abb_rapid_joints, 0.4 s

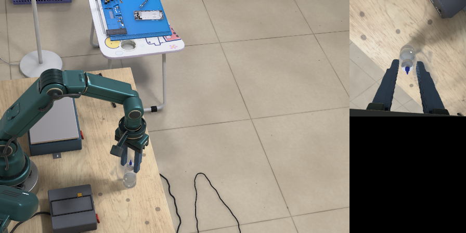R joints 2 31 85 0 64 -47, 320 -50 91, 0 0 -100, -71 71 0, 31. Camera 105 -969 1383, 22 62 -75, 97 -24 9
MoveAbsJ [1.8,31.2,84.9,0.2,64.0,-46.9], vmax, fine, tool0;
g_MoveTo 30.9;

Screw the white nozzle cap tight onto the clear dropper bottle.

MoveAbsJ [1.8,31.3,84.9,0.2,64.0,-50.1], vmax, fine, tool0;
g_MoveTo 0.0;
